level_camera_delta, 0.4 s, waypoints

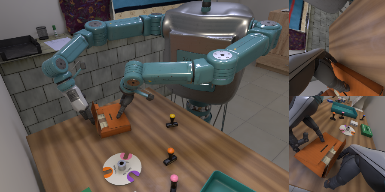R -231 480 646, 17 91 39, 43 29 -86, 53, tips 15 0 124, 14 92 125, 6 44 74. L -110 487 674, -45 88 -14, -5 -18 -98, 54, tips 15 0 125, 15 -94 126, 6 -44 74. Base. Camera 1339, -1 53 85, 100 3 0

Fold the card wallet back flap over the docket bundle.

R501497498505497505501t500500500i503503499m500500500 L499507499502500499485t507491501i500501500m500500500 B500500500
